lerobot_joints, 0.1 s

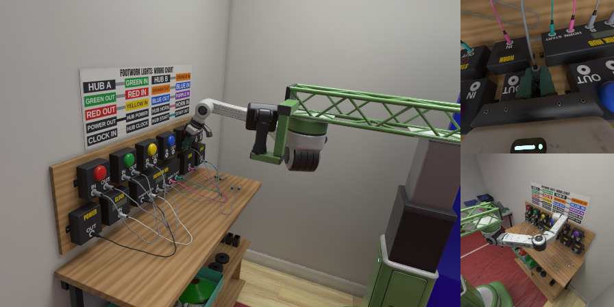R joints 63 94 -83 76 -93 74 -168, 933 -216 258, 40 0 -91, -1 100 0, 17. Torso joints 415. Base. Camera 210 1095 753, 32 -89 -33, -92 -37 9
{"j1.pos": 63.3, "j2.pos": 93.7, "j3.pos": -83.2, "j4.pos": 75.5, "j5.pos": -93.0, "j6.pos": 74.2, "j7.pos": -167.7, "grip.pos": 18, "t1.pos": 414.9, "forward.pos": 0.0, "left.pos": 0.0, "turn_left.pos": 0.0}

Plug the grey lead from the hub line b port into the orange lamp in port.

{"j1.pos": 63.6, "j2.pos": 93.5, "j3.pos": -83.1, "j4.pos": 76.1, "j5.pos": -93.4, "j6.pos": 73.5, "j7.pos": -167.4, "grip.pos": 32, "t1.pos": 414.9, "forward.pos": 0.3, "left.pos": 0.0, "turn_left.pos": 0.0}
